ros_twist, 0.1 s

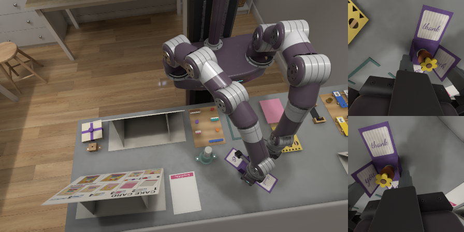R 531 46 64, -1 3 -100, 65 -76 -3, 0. L 451 140 64, 2 -2 -100, 66 -75 3, 0. Base. Camera 668 -259 1005, -47 2 -88, 14 99 -5

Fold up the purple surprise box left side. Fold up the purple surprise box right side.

right_twist: {linear: {x: -0.003, y: 0.007, z: 0.001}, angular: {x: 0.00, y: 0.00, z: 0.00}}
right_gripper: {position: 0.001}
left_twist: {linear: {x: 0.006, y: -0.005, z: -0.003}, angular: {x: 0.00, y: 0.00, z: 0.00}}
left_gripper: {position: 0.000}
cmd_vel: {linear: {x: 0.000, y: 0.000}, angular: {z: 0.00}}
